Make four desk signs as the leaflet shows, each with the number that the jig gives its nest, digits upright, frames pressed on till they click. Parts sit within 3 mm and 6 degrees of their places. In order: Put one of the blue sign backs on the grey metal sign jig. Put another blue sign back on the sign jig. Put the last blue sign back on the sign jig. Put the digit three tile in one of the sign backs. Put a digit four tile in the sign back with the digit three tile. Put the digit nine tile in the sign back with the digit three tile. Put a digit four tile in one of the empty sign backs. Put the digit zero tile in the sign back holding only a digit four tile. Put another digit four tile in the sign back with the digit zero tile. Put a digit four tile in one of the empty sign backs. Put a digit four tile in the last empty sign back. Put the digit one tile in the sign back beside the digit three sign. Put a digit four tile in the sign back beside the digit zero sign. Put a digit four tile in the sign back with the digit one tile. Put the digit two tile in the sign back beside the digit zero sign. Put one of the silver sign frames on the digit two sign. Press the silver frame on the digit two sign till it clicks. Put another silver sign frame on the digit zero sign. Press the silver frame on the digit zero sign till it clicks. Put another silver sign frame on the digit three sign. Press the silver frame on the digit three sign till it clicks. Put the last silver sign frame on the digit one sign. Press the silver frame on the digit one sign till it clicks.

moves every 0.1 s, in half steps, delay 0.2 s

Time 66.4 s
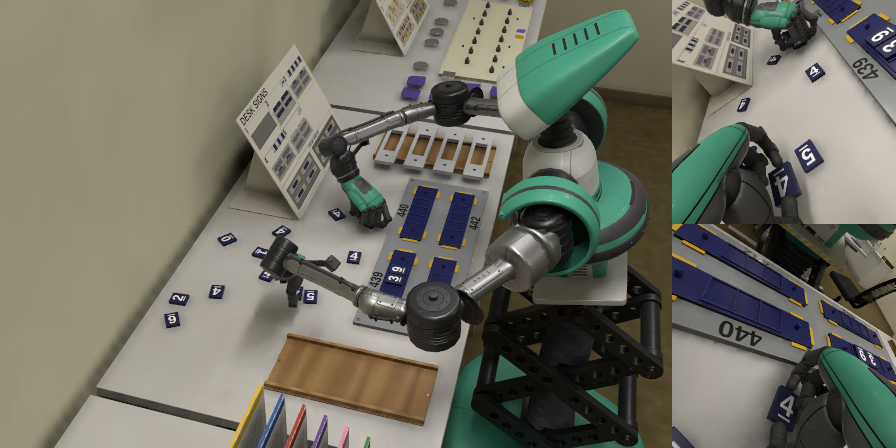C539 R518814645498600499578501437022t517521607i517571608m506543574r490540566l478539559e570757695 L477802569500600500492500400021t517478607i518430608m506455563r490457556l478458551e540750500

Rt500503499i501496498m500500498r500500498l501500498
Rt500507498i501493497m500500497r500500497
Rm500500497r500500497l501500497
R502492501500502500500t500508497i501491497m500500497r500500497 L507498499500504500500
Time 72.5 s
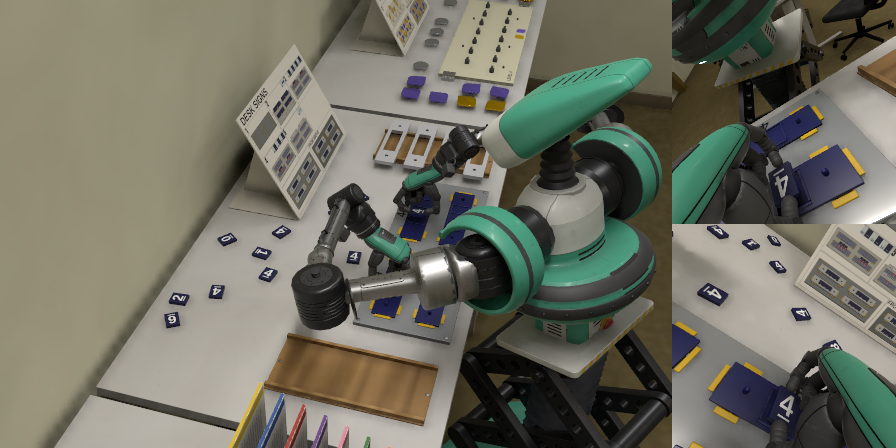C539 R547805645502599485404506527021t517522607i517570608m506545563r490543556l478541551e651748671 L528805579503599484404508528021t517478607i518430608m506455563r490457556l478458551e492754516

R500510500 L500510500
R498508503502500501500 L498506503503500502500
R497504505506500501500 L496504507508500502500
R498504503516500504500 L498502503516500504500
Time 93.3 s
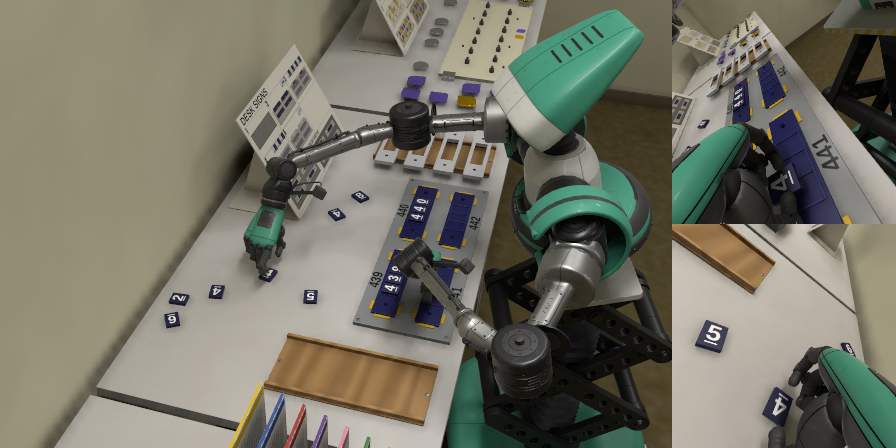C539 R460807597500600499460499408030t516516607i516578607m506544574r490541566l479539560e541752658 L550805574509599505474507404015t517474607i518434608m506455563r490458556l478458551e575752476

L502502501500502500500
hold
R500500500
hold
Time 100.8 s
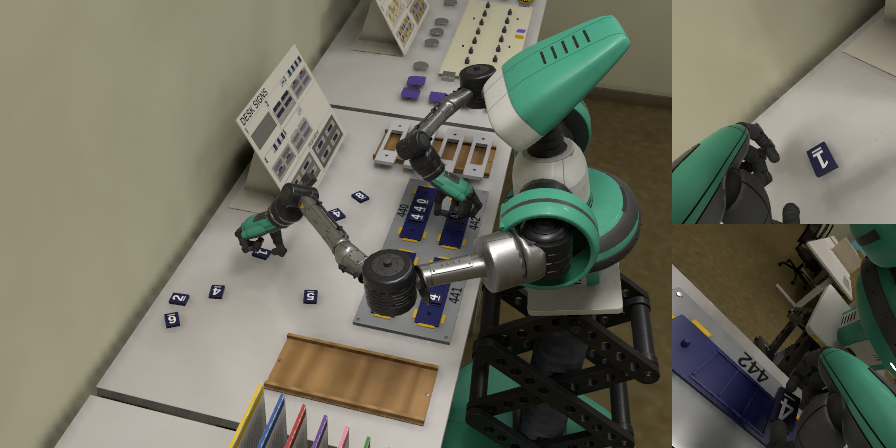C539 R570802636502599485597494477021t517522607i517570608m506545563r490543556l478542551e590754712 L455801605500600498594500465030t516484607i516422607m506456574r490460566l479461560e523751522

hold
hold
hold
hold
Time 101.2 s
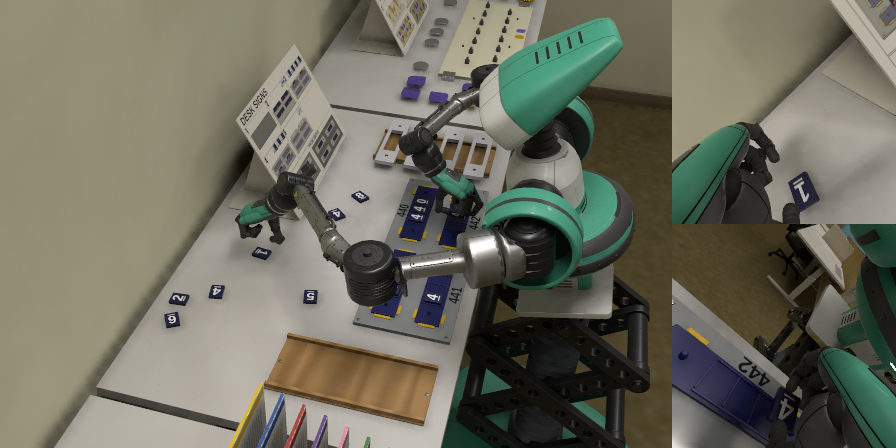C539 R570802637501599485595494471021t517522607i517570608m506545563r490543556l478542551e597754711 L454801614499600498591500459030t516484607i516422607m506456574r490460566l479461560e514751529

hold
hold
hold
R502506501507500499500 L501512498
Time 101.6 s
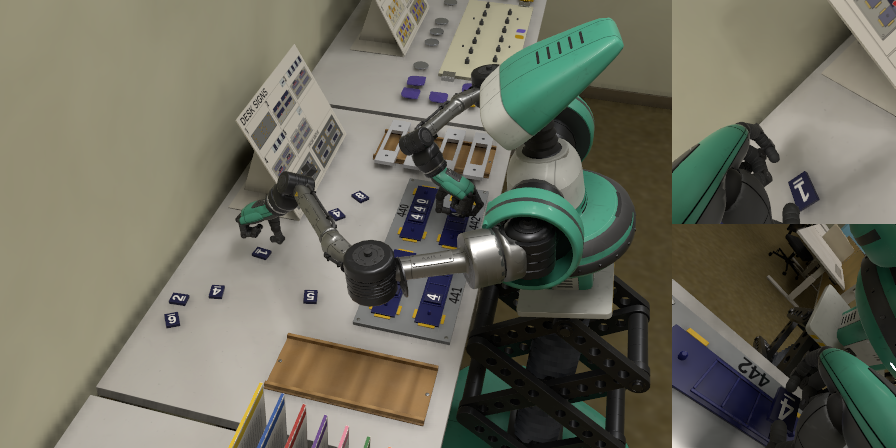C539 R570802637501599485596494471021t517522607i517570608m506545563r490543556l478542551e597754711 L454801614499600498591500459030t516484607i516422607m506456574r490460566l479461560e514751529

R500514500513500501500 L501526498
R500522500 L501538498
R500522500506500501500 L500538500
R500520500502502501500 L501536498
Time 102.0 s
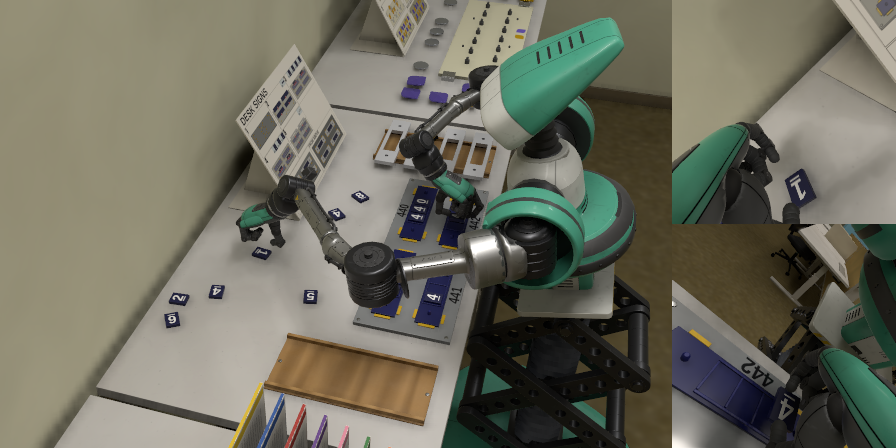C539 R570804637501600491596496471021t517522607i517570608m506545563r490543556l478542551e595754711 L454804614499600498591500459030t516484607i516422607m506456574r490460566l479461560e515752529

R500514500 L503528499
R500512500 L501522498
R500510500 L500516500
R498506503502500501500
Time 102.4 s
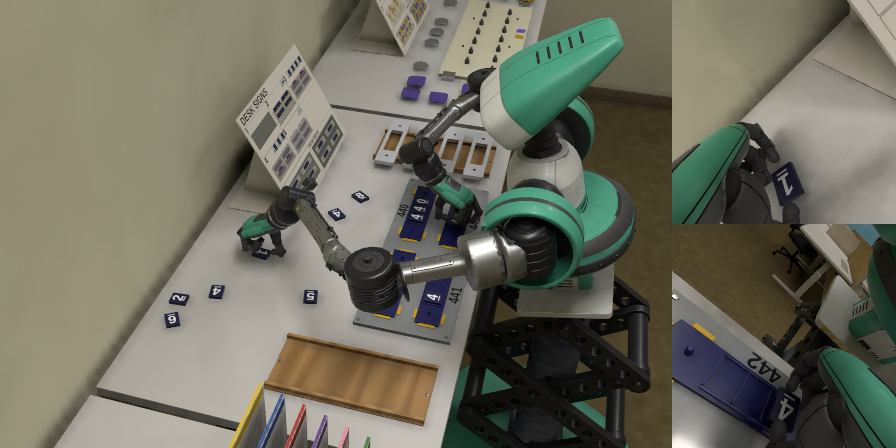C539 R570808638501600492595497470021t517522607i517570608m506545563r490543556l478542551e595756710 L454812614499600498591500459030t516484607i516422607m506456574r490460566l479461560e515756529

R497504505508500502500
R498504503516500504500
R499506497524500506500
R499504497518500505500
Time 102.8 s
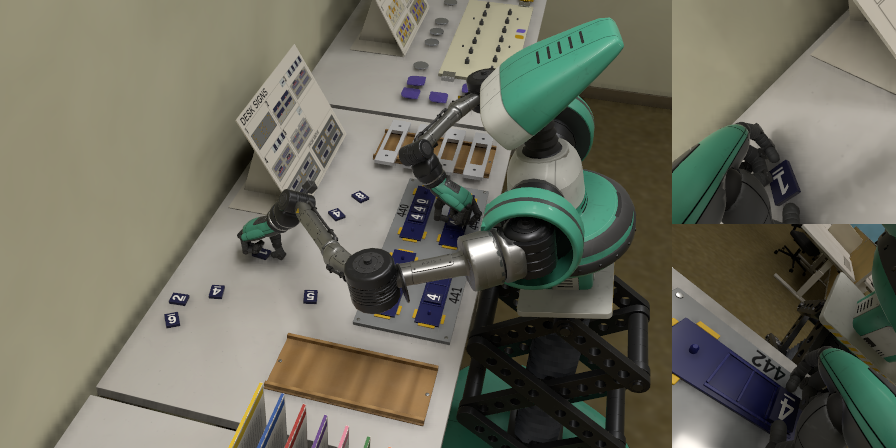C539 R570809638500600495595498470021t516522607i517570608m506545563r490543556l478542551e595756710 L454813614499600498591500459030t516484607i516422607m506456574r490460566l479461560e515756529

hold
L500500500
hold
hold
hold
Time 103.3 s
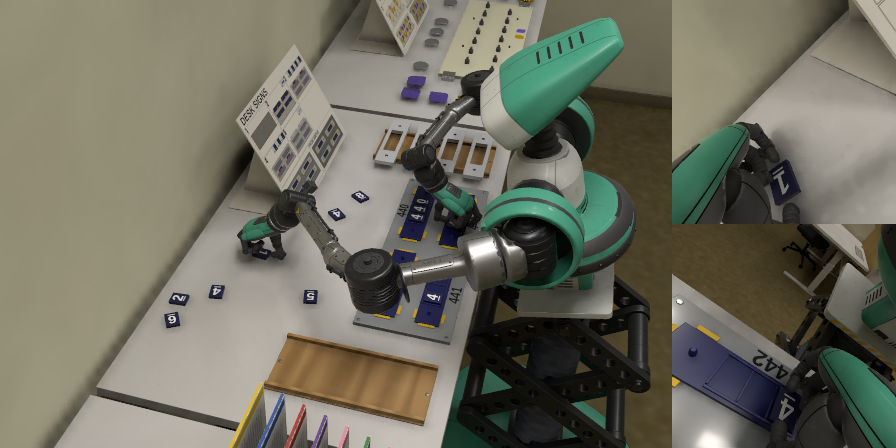C539 R570810638498600505595503470021t516522607i517570608m506545563r490543556l478542551e591757709 L454813614499600498591500459030t516484607i516422607m506456574r490460566l479461560e515756529

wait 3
Rt501504498i501496499 Lt500495499i500505500
Rt500499500i500499500
Ri500501500 Li501505500
Rt500498500i500502500 Lt501497500i501505500
Rt499497500i499503500 Lt501497500i501505500
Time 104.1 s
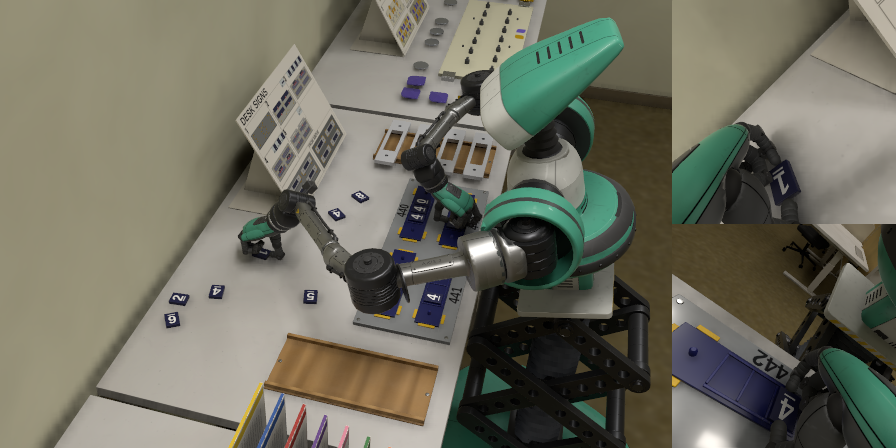C539 R570810638498600505595503470021t517522607i517570608m506545563r490543556l478542551e591757709 L454813614499600498591500459024t516480606i516427607m506456574r490460566l479461560e515756529

Rt499497500i499503500 Li500505500
Rt499496500i499507500m500499504r500500502l501498502 L502500501t500500499i500502499
Rt500497500i499508500m500499507r501497504l500499503 Lt500497499i501504498m500500497r500500497l500500498
Ri499505500m500499507r500498506l501498505 Lt500493498i501506497l501500497
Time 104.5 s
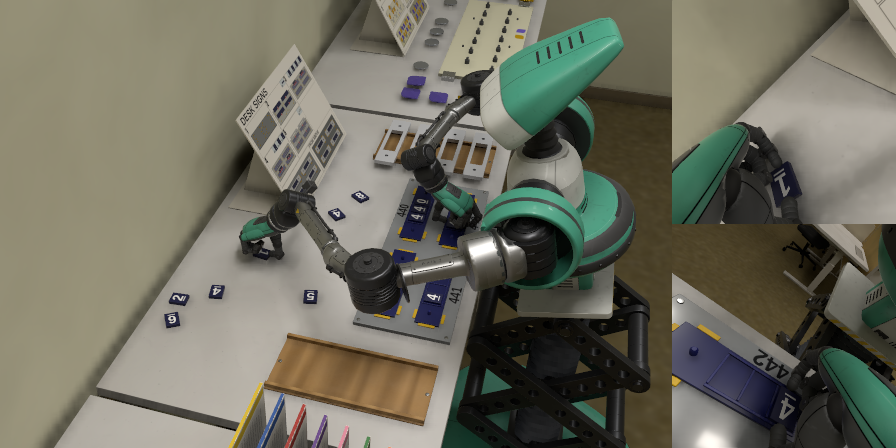C539 R570810638498600505595503470027t516518607i516575608m506545564r490543557l478542551e591757709 L454813614499600498591500459021t517479606i517430608m506456574r490460566l479461560e515756529

Ri500501500m500500506r500500504l500499504 Lt500494499m500500497r500500497
R500492500i500498500m500500504r500500504 L500492500t500492498i501509497m500500497r500500497l501499497
R500482500r500500502l500500502 L500480500m500500497r500500497
R489472503500504500500r500500502 L507468499500506500500m500500497r500500497l500500498
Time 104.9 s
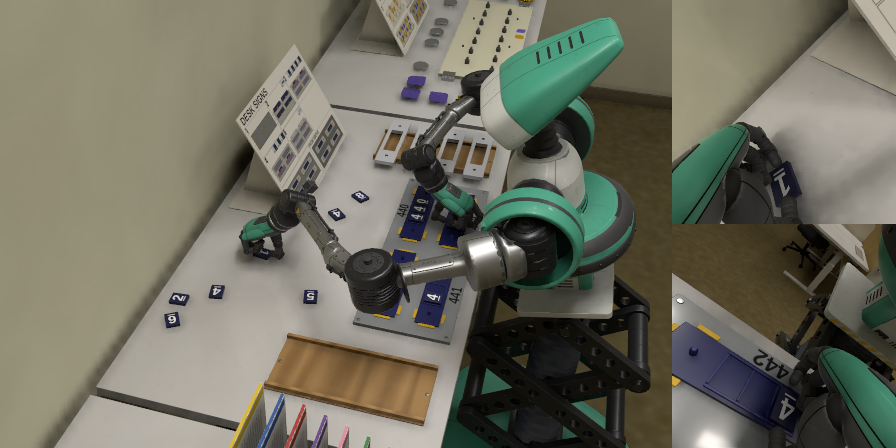C539 R570810638498600505595503470031t516516607i516579608m506544572r490541562l478540556e591757709 L454813614499600498591500459021t517478606i517430607m506456571r490460563l479461557e515756529

R469468506500510500500m500500501r500500502l501500502 L522460494500518500500m500500497r500500497l500500498
R441472511500516500500 L538460489499534502500e503478458
R416480515498524499500 L552466488497546501500m500500497r500499498l500499498
R395490520498530499500e472490489 L565478486498554499500
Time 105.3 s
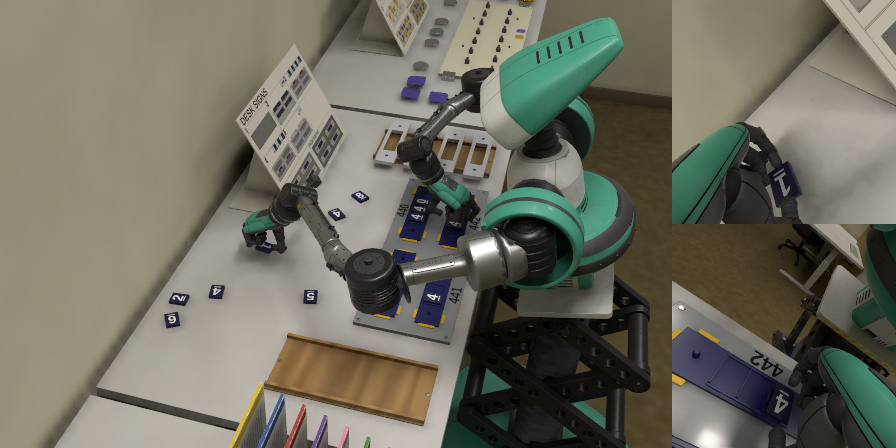C539 R566804639498600504594503466030t516516607i516578608m506544574r490541565l479540559e590755709 L457807614499600498588500452021t517478607i517430608m506456567r490460559l479460554e515754527

R380496522497536501500e466492483 L573486484498562499500
R370498524496538503500l500499501e460496478 L579492482498566499500m500499498r499499499l500499499
R367498525496538503500e456500473 L581494481497568501500
R367502525498538503500e450500467 L583496482497570501500
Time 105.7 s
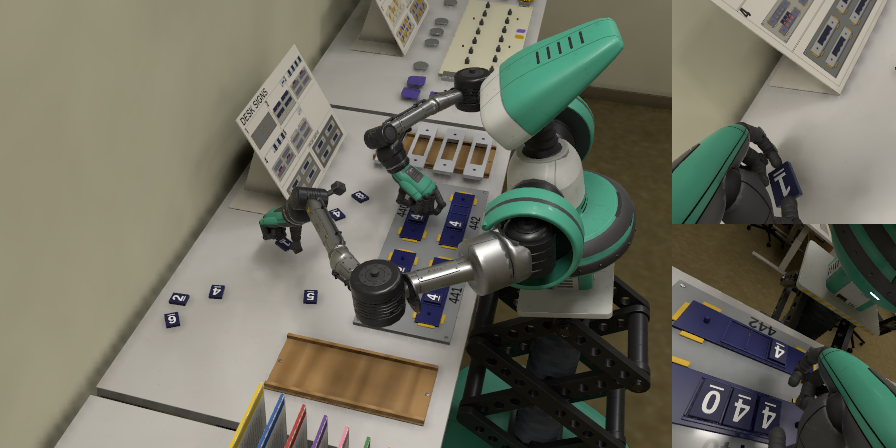C539 R544802644500600503584502446030t516516607i516578608m506544574r490541566l479540559e585753707 L470803610497600497563499422021t517478607i517430608m506456564r491459558l479459552e517752516

R367502525498540503500e446500461 L580498483497570501500r500499499l500499499
R373506523498538503500e446500456 L580498483497568501500
R383510522498534503500e447500455 L581500481498568499500
R403520517500528504500e455502457 L582502479500568500500
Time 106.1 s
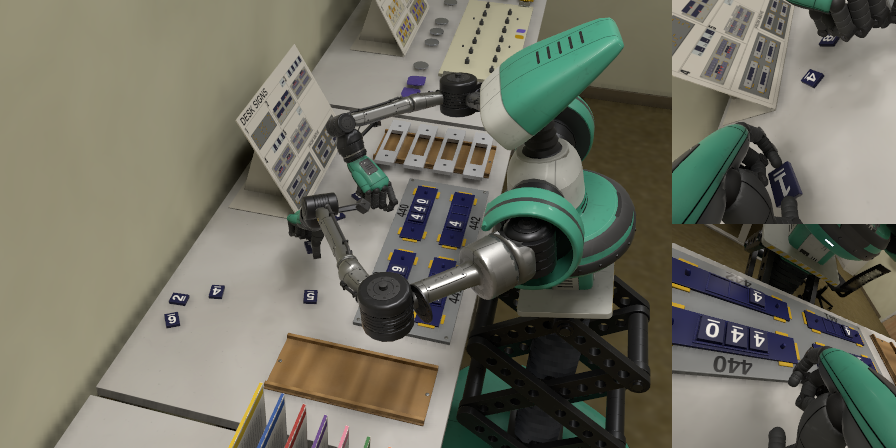C539 R518802649500600500567500426030t516516607i516578608m506544574r490541566l479539560e575754700 L485802607494600496520497402021t517478607i517430608m506455563r490458556l478458551e520751507

R424528513500522504500 L581500481499568502500
R449532508500514504500 L581498481499570502500
R475532504501508503500 L583500482497570501500
R492524502 L583500482499570502500
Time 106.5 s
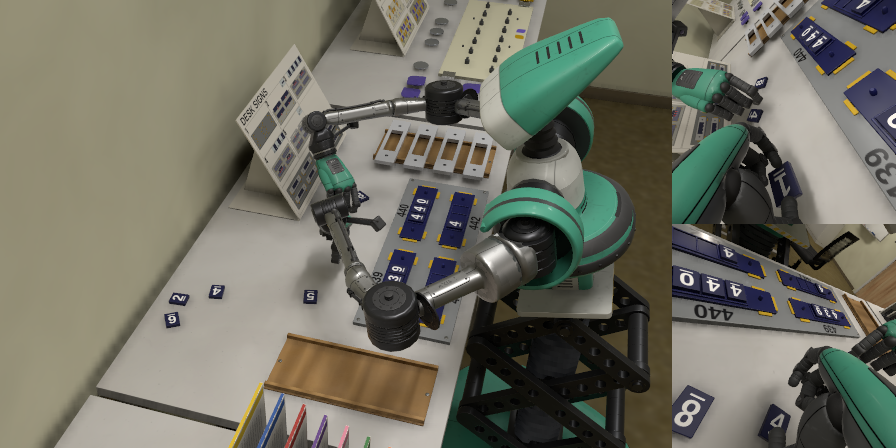C539 R500807653499600499552499415030t516516607i516578608m506544574r490541566l479539560e565754691 L502802603491600499474496404021t517478607i517430608m506455563r490458556l478458551e523752502

L583500482499568502500
R500504500 L581500481499568502500
L581500481499570502500e493502512
L581500481500570500500e491500516
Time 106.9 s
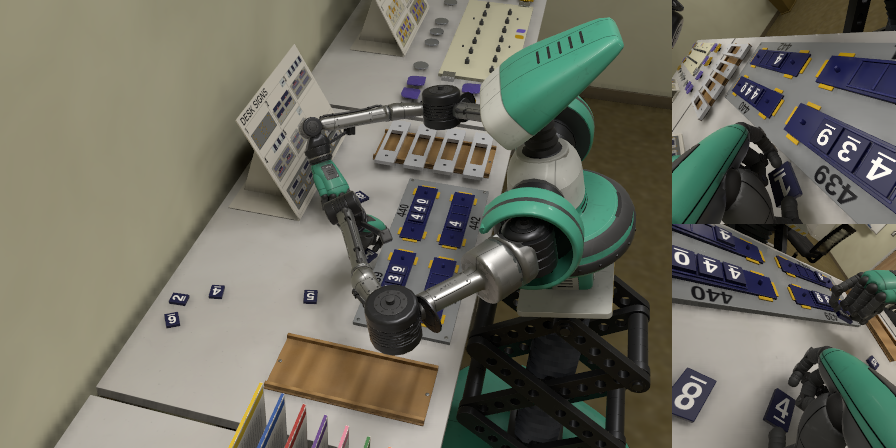C539 R498811654499600499550500413030t516516607i516578608m506544574r490541566l479539560e564756689 L518802599490599502433495426021t517478607i517430608m506455563r490458556l478458551e524754501

L581500481500568500500e490502517
L581502481501568503500e490506522
L583502482501570503500e487508527
L579504482502566501500e488508530
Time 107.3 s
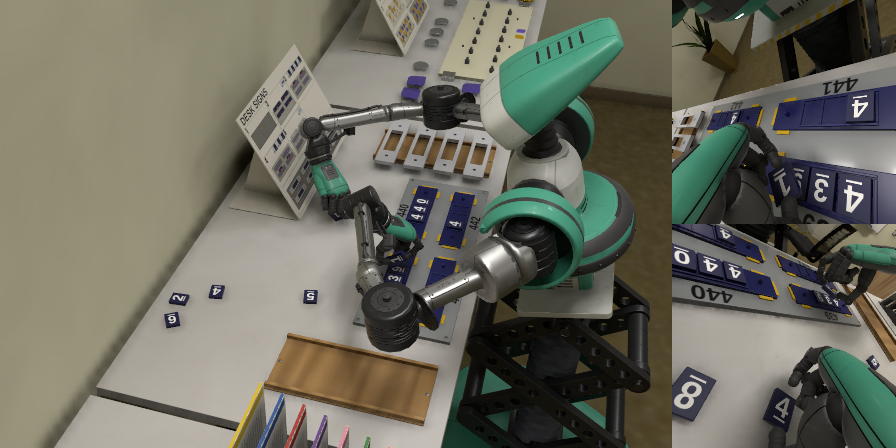C539 R498811654498600499550500413030t516516607i516578608m506544574r490541566l479539560e563756689 L534802595491599507407494465021t517478607i517430608m506455563r490458556l478458551e522755504

L572506485502562501500
L562508487500552500500
L552512488500544500500
L537516491500532500500
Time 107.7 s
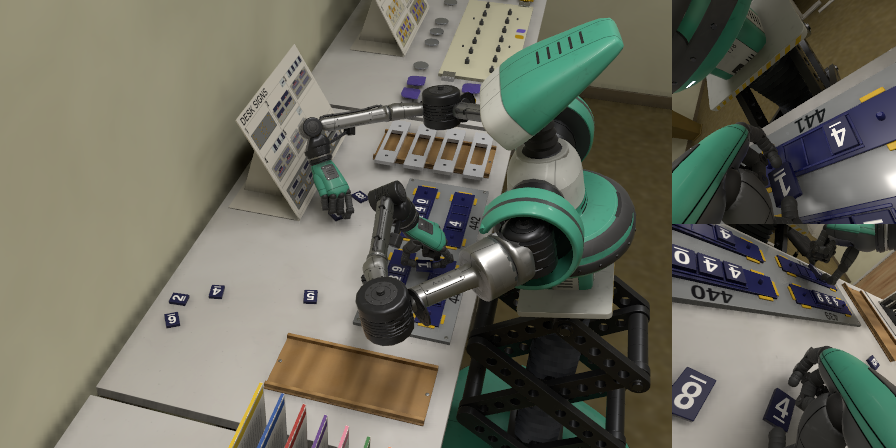C539 R498811654498600499550500413030t516516607i516578608m506544574r490541566l479539560e563756689 L548803592494599512401492509021t517478607i517430608m506455563r490458556l478458551e520756509

L524520493500520500500
L513518498500510500500
L505510498
hold
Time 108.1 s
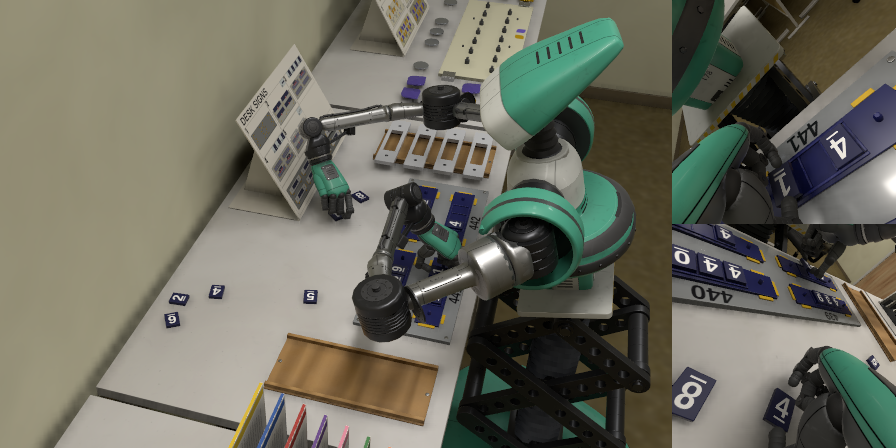C539 R498811654498600499550500413030t516516607i516578608m506544574r490541566l479539560e563756689 L555807590496599513404492528021t517478607i517430608m506455563r490458556l478458551e519759514

hold
hold
R500504500 L498500499496498503500
R500510500499500502500 L499502497492498507500
R500514500 L499504497
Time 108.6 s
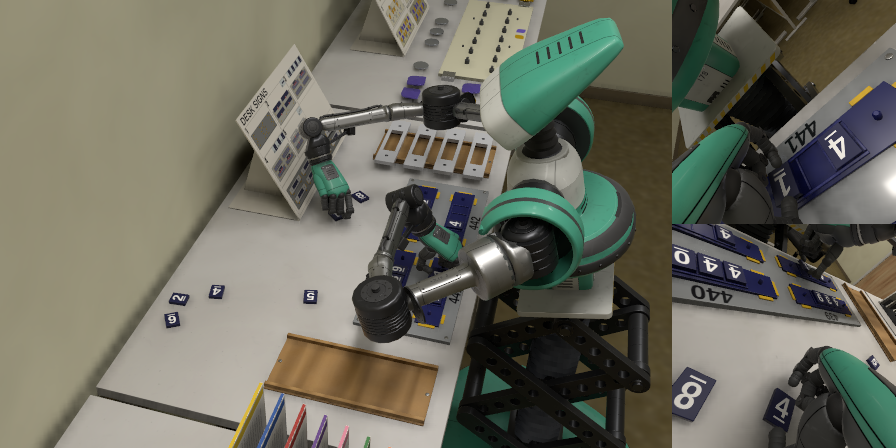C539 R498811654498600499550500413030t516516607i516578608m506544574r490541566l479539560e564756689 L556808590496599513405492529021t517478607i517430608m506455563r490458556l478458551e519759514

R500512500 L501506498
L502506497497498501500
R501502498 L504506493494500499500
L504504497484500496500
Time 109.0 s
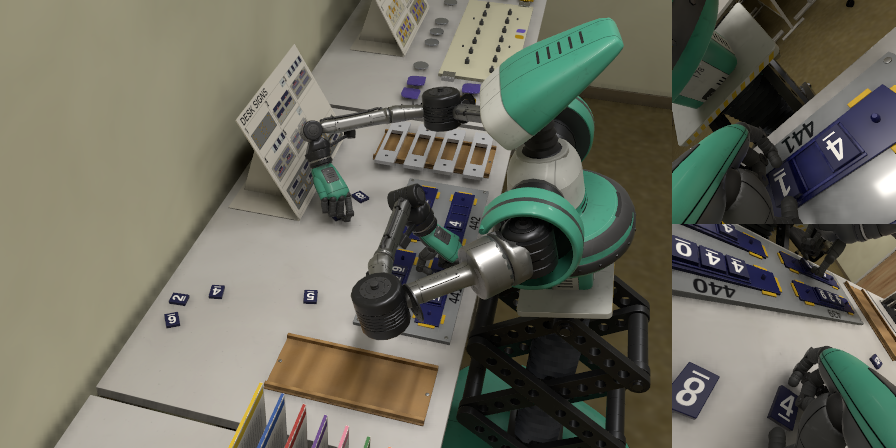C539 R498813654498600499550500413030t516516607i516578608m506544574r490541566l479539560e564757689 L555809589493599510405491529021t517478607i517430608m506455563r490458556l478458551e519759515

R500500500 L502506501476500494500
L501504503481500496500
hold
hold
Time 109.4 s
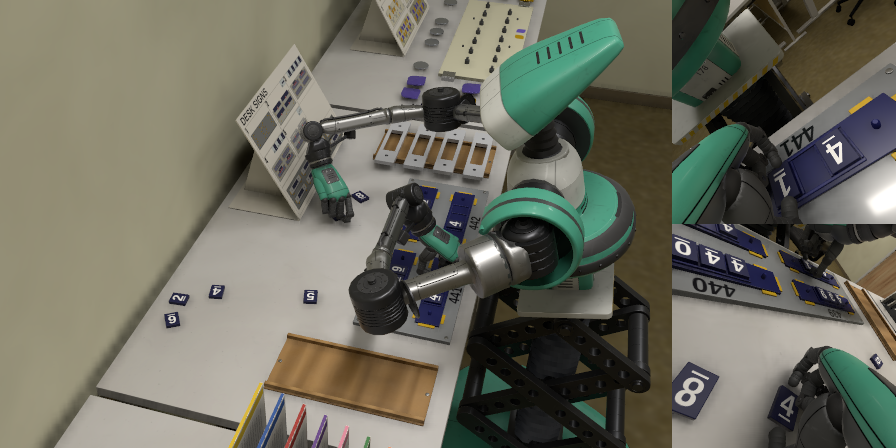C539 R498813654498600499550500413030t516516607i516578608m506544574r490541566l479539560e564757689 L556809588496600498404496529021t517478607i517430607m506455563r490458556l478458551e518760519

Rt500502500i500497500 Lt499494498i501507498r500499500
Rt501505499i501495500 Lt500498499i501502499
Ri501495500 Lt500501500i500499500r500501500
Rt501505500i501495500 Lt500502500r500501500
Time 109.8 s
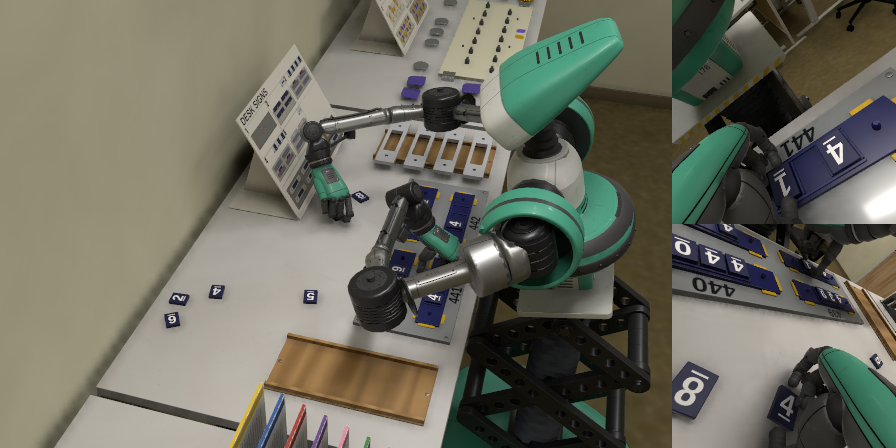C539 R498813654498600499550500413027t516518607i516575608m506544574r490541566l479539560e564757689 L556809588495600496404497529021t517478607i517430608m506455563r490457556l478458551e517760521

Rt500503500i500495500 Lt499503500i499498500
Ri500495500 L500502500t499503500i499497500
Rt499499499i500498499 Lt499505501i499492500m500501502r500500501l500501501
Rt500502499i501496498m500500498r500500498l500501498 Lt500503501i499492501m500501506r500502503
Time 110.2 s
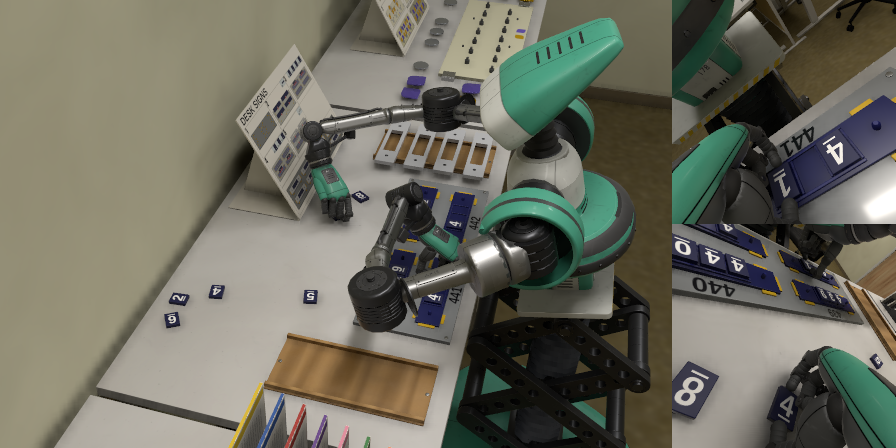C539 R498813654498600499550500413021t517521607i517571608m506544574r490541566l479539560e564757689 L556810588495600497404497529024t516481607i517429607m506455563r490458556l478458551e517760521

Rt500506498i501494497m500500497r500500497l501500497 Lt500502500m500502507r500501506l500501504
Rt501507499m500500497l501501497 Li500499500m500501507r500501504l501502506
R500498500t501508498i501491497m500500497r500500497l501501497 L500496500i500501500m500500505r500500503
R500488500m500500497r500500497 L500486500m500499504r500500502l500500503e498488499
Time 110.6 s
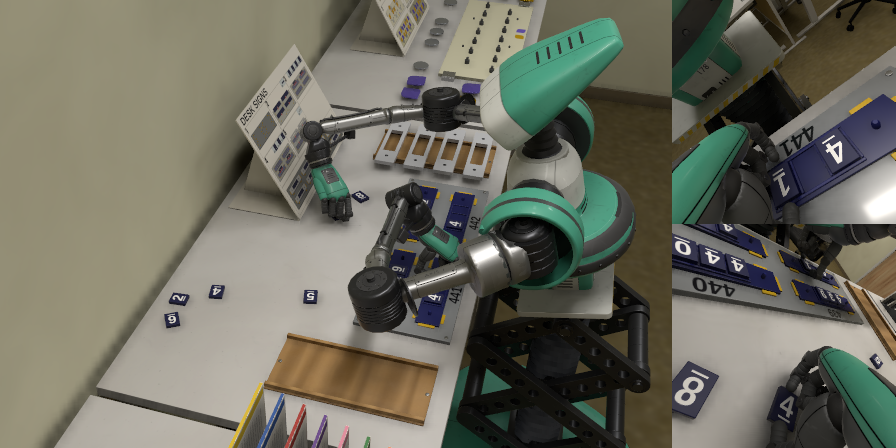C539 R498813654498600499550500413020t516522606i517570607m506544572r490541564l479539558e564757689 L556810588496600497404497529030t516484607i516421608m506457569r490460561l478459554e517760521

R503474499500502500500m500500497l500500498 L497474498500498500500r500500502l500500502e497482494
R508462498502514501500m500500497r500500497l500500498 L477468487500488500500r500500502e502478471
R515460497501526503500 L456470473501476498500r500500502
R523464497501540503500m500500497r500501497l500501498 L429476458501460498500r500500502
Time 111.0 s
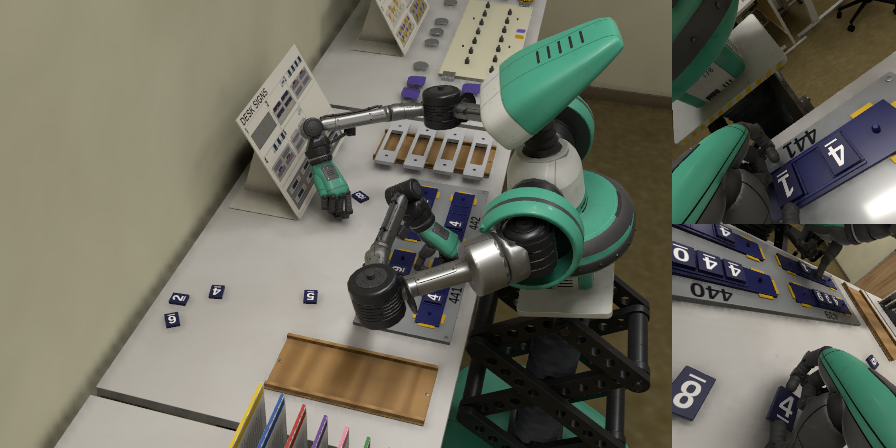C539 R498809653497600499547501412020t517522607i517570608m506544568r490540560l479540554e565756690 L554806588495600497404497527030t516484607i516422608m506456574r490460564l478460559e517757519

R528474495501550503500 L410484448500450500500l501501501
R532482492501560503500m500500497r500501498l500501498e570490560 L393490438500442500500
R533486493500564504500 L382494432500438500500
R536490493500568504500 L377498429500434500500
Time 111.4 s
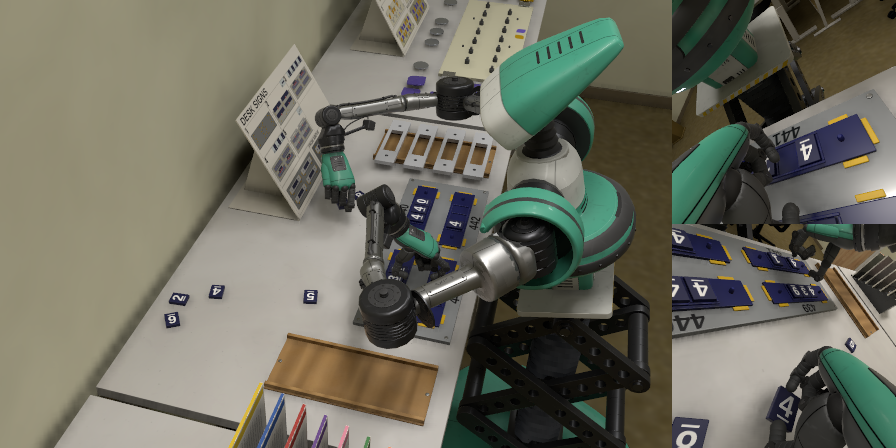C539 R502804653496600501522502402020t517522607i517570608m506544565r490541558l479541552e573755698 L540802580497600497400497500030t516484607i516422608m506456574r490460566l479461559e521755506

R536492493503568504500m500501499r499501499l500501499 L377500429500432500500
R536496493503568504500 L377500429500432500500e538478452
R534498492503568504500 L377498429500434500500e531482465
R534500492503570502500 L377498429501434503500e524488474
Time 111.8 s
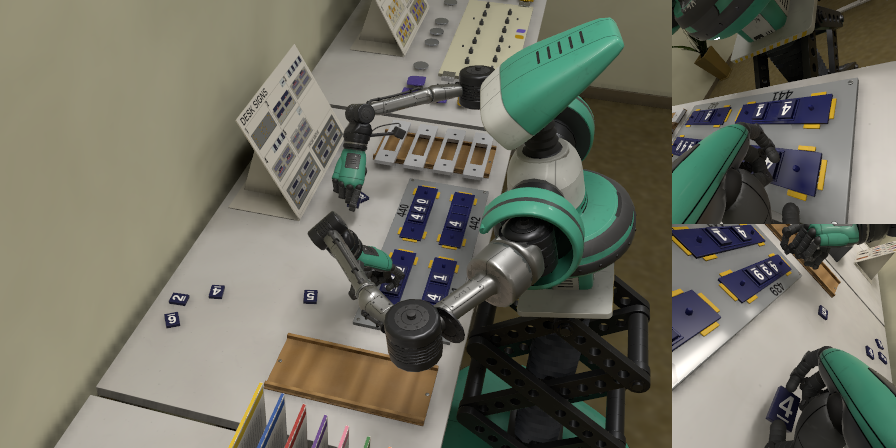C539 R509802651494600505476503403020t517522607i517570608m506544563r490542556l478542551e588753708 L516801566500600497411499455030t516484607i516422608m506456574r490460566l479461560e531751490

R533498493503570502500 L378498427501432503500
R533498493503568502500 L378500427501432503500
R532496492503568502500 L377498429501434503500
R529498493504564500500e511494501 L379500430501434503500
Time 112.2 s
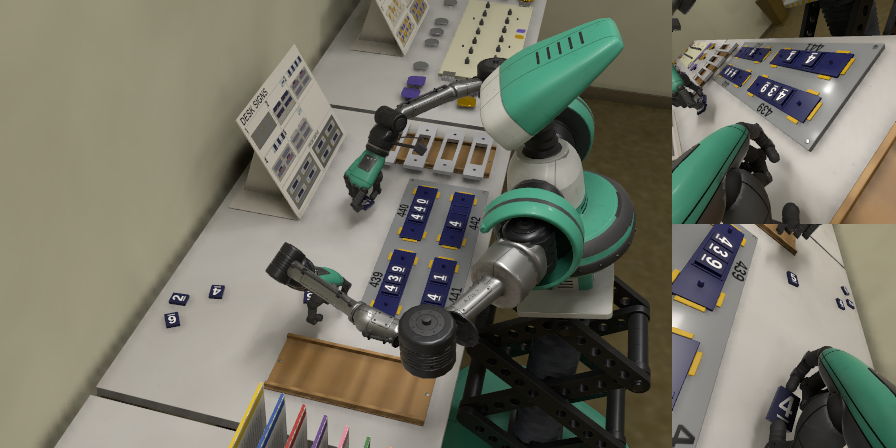C539 R517801650496599510430504429021t517522607i517570608m506545563r490542556l478542551e602749713 L488801550501600499445499416030t516484607i516422608m506456574r490460566l479461560e537749483

R528500495504558500500e503492502 L378500432499432502500
R523498497503550502500 L378500432499432502500
R518500496502540501500 L379502433500434504500
R511498497503530499500 L386500437500438504500
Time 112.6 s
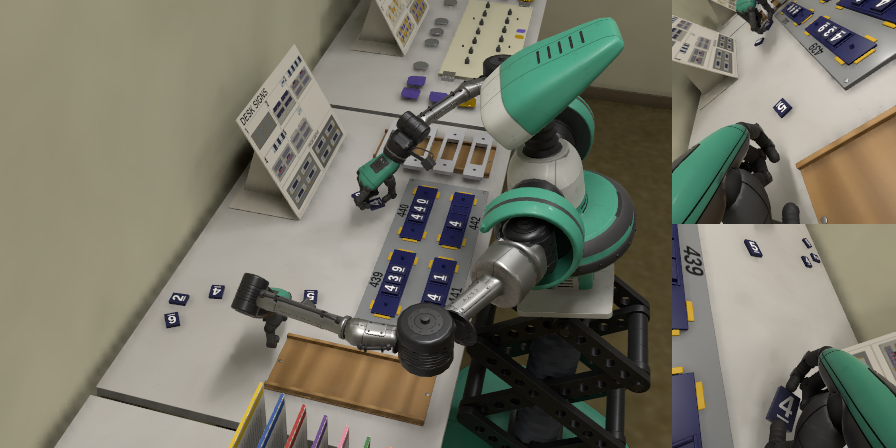C539 R522801649500599512409505458021t517522607i517570608m506545563r490542556l478542551e604748714 L467801538502600500483500401030t516484607i516422608m506456574r490460566l479461560e535749484

R508498498503520499500 L399500444498444503500
L415500455498454503500e472494535
L431500464498462503500
R502500501 L448500474498472503500
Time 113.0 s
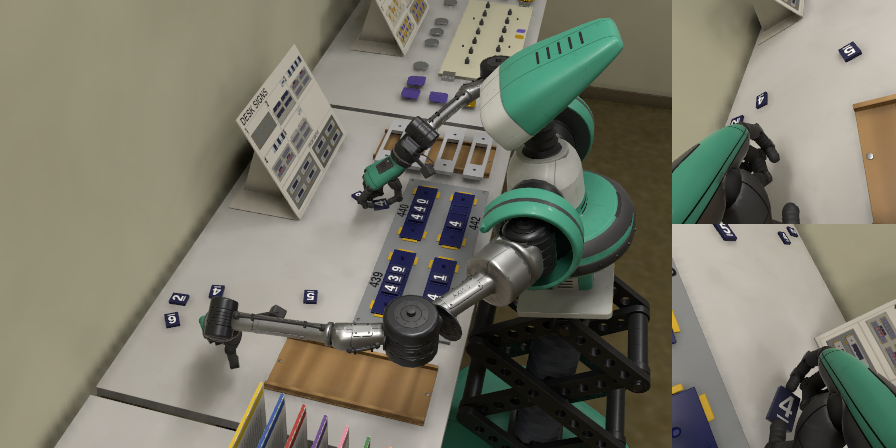C539 R524801648502599513403505476021t517522607i517570608m506545563r490542556l478542551e602749714 L445801526501600501524500403030t516484607i516422608m506456574r490460566l479461560e530750491

L465500485499482502500
Rt499508497i501492498r500501500 L481500494499490502500
hold
L499498502499500502500
